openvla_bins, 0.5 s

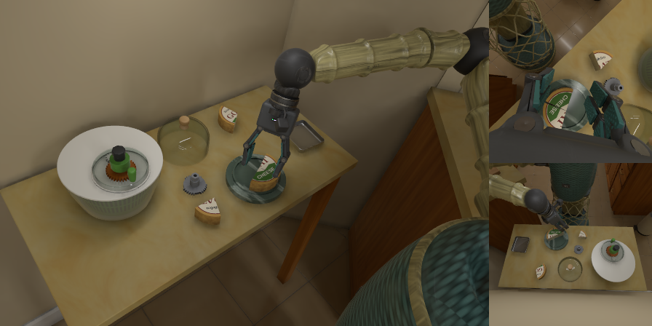R 44 -1 926, -28 87 42, -92 -36 15, 66. Camera 1621, 14 -67 -73

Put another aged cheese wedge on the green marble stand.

82 150 95 173 96 81 167
